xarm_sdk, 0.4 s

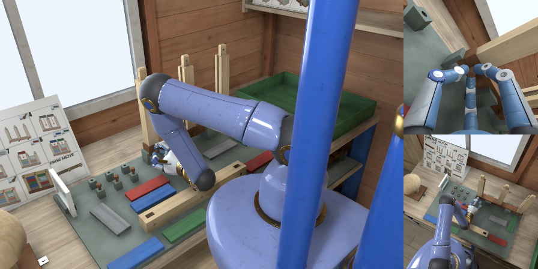R 603 22 847, 99 2 -12, 7 -87 49, 10, tips 0 -12 146, 12 7 146, -12 7 146. Base. Camera -272 500 1519, 67 -52 -53, -63 -78 -3
arm.set_servo_cartesian([602.8, 21.8, 846.8, 103.2, -59.4, 79.4])
arm.set_gripper_position(62)
arm.move_thumb(0.0, -11.8, 146.3)
arm.move_index(11.9, 6.8, 146.0)
arm.move_middle(-12.1, 7.2, 146.4)
base.move(0.0, 0.0, 0.0)

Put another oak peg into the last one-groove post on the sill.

arm.set_servo_cartesian([605.8, 21.8, 846.2, 103.5, -59.4, 79.3])
arm.set_gripper_position(99)
arm.move_thumb(0.0, -16.1, 145.5)
arm.move_index(15.2, 8.2, 145.4)
arm.move_middle(-15.3, 8.5, 145.8)
base.move(0.1, 0.0, 0.0)
